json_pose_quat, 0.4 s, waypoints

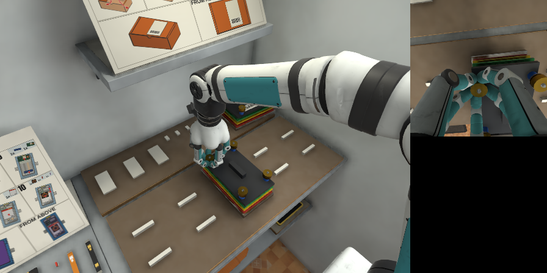R 547 26 105, 0 -1 -100, -87 -50 0, 20, tips 0 -18 147, 14 -11 146, 10 16 147, -13 11 146, -17 -2 146. Base. Camera 186 309 648, 57 -42 -70, -60 -80 -1
{"arm": {"position": [0.547, 0.026, 0.105], "rotation": [0.003, 0.865, -0.502, 0.004], "gripper": 0.020, "thumb": [0.000, -0.018, 0.147], "index": [0.014, -0.011, 0.146], "middle": [0.010, 0.016, 0.147], "ring": [-0.013, 0.011, 0.146], "little": [-0.017, -0.002, 0.146]}, "base": [0.000, 0.000, 0.000]}

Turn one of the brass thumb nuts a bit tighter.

{"arm": {"position": [0.546, 0.026, 0.119], "rotation": [0.000, 0.866, -0.501, 0.001], "gripper": 0.023, "thumb": [0.000, -0.020, 0.147], "index": [0.017, -0.011, 0.146], "middle": [0.011, 0.018, 0.146], "ring": [-0.016, 0.012, 0.145], "little": [-0.020, -0.003, 0.145]}}
